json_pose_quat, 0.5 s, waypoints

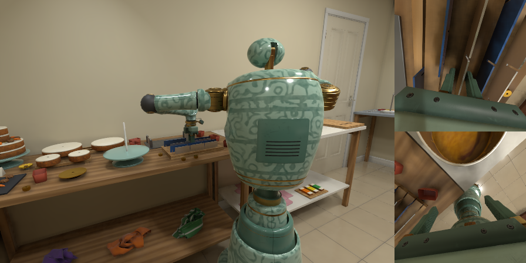R 349 7 1030, 0 0 -100, 0 -100 0, 110. L 295 389 885, -1 0 -100, -86 -51 1, 26. Base. Camera -807 244 1222, 97 10 -22, 9 -100 -3
{"right": {"position": [0.349, 0.007, 1.030], "rotation": [0.000, 1.000, 0.000, 0.000], "gripper": 0.110}, "left": {"position": [0.295, 0.389, 0.885], "rotation": [0.001, 0.869, -0.496, -0.003], "gripper": 0.026}, "base": [0.000, 0.000, 0.000]}

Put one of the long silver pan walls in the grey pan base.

{"right": {"position": [0.349, 0.006, 1.030]}, "left": {"position": [0.295, 0.389, 0.886], "rotation": [0.001, 0.869, -0.495, -0.001], "gripper": 0.000}}
